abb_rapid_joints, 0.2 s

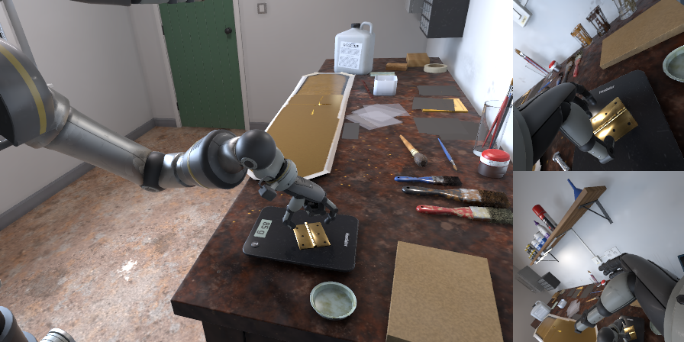R joints 89 23 -47 121 -125 60 -57, 467 118 511, -8 98 -16, 100 8 0, 81, tips 13 -10 103, 18 89 104, 3 90 105, -11 90 102, -24 88 86. L joints 24 38 -8 106 20 -86 37, 567 358 45, 0 0 -100, -91 -41 0, 39, tips 13 -4 96, 13 -74 96, 6 -36 62, -8 -33 55, -18 -33 49. Torso joints 279. Camera 661 -194 481, -30 83 -48, 95 30 -8
T_ROB_R: MoveAbsJ [88.8,23.1,-47.2,120.6,-125.2,60.1,-57.4], vmax, fine, tool0;
T_ROB_R: g_MoveTo 80.6;
T_ROB_R: Set_thumb [12.5,-10.4,103.3];
T_ROB_R: Set_index [17.7,89.0,104.3];
T_ROB_R: Set_middle [3.3,89.6,105.3];
T_ROB_R: Set_ring [-10.5,89.9,102.2];
T_ROB_R: Set_little [-23.7,87.8,85.8];
T_ROB_L: MoveAbsJ [24.0,37.9,-7.6,106.0,19.7,-85.7,37.0], vmax, fine, tool0;
T_ROB_L: g_MoveTo 39.0;
T_ROB_L: Set_thumb [13.1,-3.8,96.0];
T_ROB_L: Set_index [13.2,-74.5,96.4];
T_ROB_L: Set_middle [5.5,-36.3,62.5];
T_ROB_L: Set_ring [-8.4,-33.5,55.1];
T_ROB_L: Set_little [-18.2,-33.0,49.2];
Set_torso [278.8];

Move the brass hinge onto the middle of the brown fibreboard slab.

T_ROB_L: MoveAbsJ [23.7,37.8,-7.7,105.7,19.5,-85.1,37.0], vmax, fine, tool0;
T_ROB_L: g_MoveTo 39.1;
T_ROB_L: Set_thumb [13.1,-3.8,96.3];
T_ROB_L: Set_index [13.1,-74.4,96.5];
T_ROB_L: Set_middle [5.5,-36.3,62.6];
T_ROB_L: Set_ring [-8.4,-33.4,54.7];
T_ROB_L: Set_little [-18.1,-33.0,49.4];
